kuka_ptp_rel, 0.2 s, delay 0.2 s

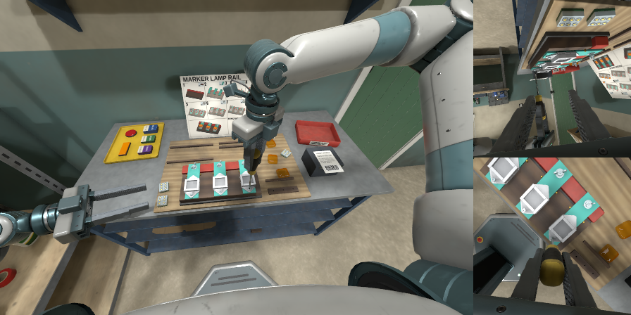R joints 111 31 -96 130 108 -81 60, 418 -88 212, -1 2 -100, 60 -80 -2, 29. L joints -31 57 24 138 -60 49 -57, 373 238 156, 33 -91 -26, 94 34 0, 54. Torso joints 632. Base. Camera 130 -7 574, 65 -7 -75, -11 -99 0

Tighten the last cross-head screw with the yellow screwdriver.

R: PTP_REL {A1 2.62, A2 -0.81, A3 -2.77, A4 0.60, A5 -0.09, A6 2.32, A7 25.23}
R: GRIP(20.5)
